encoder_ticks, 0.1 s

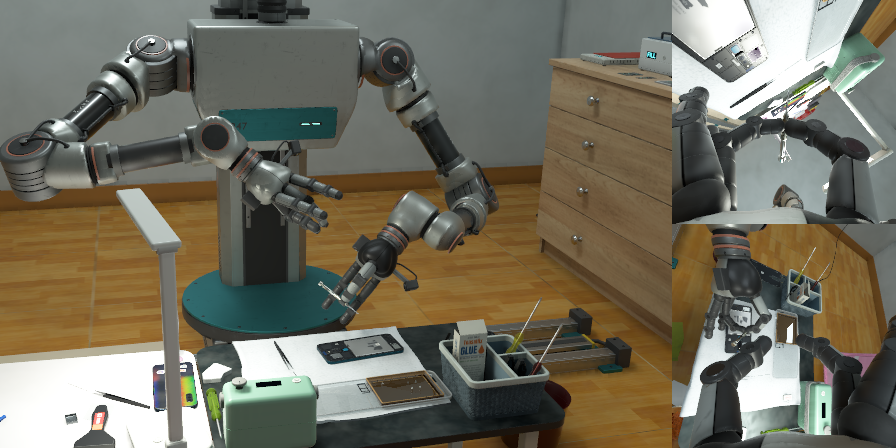R joints 60 42 -76 134 51 -51 72, 503 0 281, 28 73 -62, 85 11 51, 26, tips 0 -23 145, 23 103 129, 0 21 146, -23 103 129. L joints 13 33 -33 108 -119 52 10, 488 55 113, 36 -71 -60, 81 -7 58, 0, tips 0 10 129, 23 -83 143, 0 -7 131, -23 -83 143. Torso joints 309. Camera 1861 -316 748, -92 24 -32, 24 97 2
2728,2529,1179,3568,2629,1468,2865,26,0,-23,145,23,103,129,0,21,146,-23,103,129,2194,2425,1676,3273,699,2634,2166,0,0,10,129,23,-83,143,0,-7,131,-23,-83,143,309

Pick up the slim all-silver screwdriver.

2709,2497,1133,3580,2547,1417,2870,26,0,-23,144,23,103,129,0,21,146,-23,103,129,2124,2439,1724,3291,735,2545,2175,0,0,-6,117,23,-80,145,0,17,111,-23,-80,145,308
